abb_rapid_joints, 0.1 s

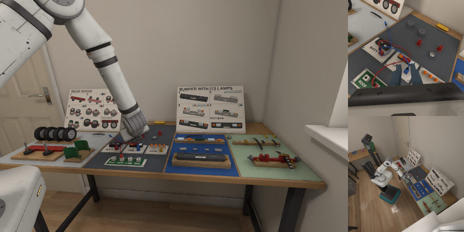R joints -17 39 122 98 44 8, 504 295 89, 11 75 -65, 97 4 22, 21. Torso joints 519. Base. Camera 366 -408 425, 42 85 -32, 89 -46 -4
MoveAbsJ [-16.9,39.4,121.9,98.4,44.0,7.9], vmax, fine, tool0;
g_MoveTo 21.0;
Set_torso [519.1];
Set_base [0.0,0.0,0.0];

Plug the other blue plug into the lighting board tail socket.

MoveAbsJ [-20.6,36.2,121.9,96.6,38.4,-0.3], vmax, fine, tool0;
g_MoveTo 31.7;
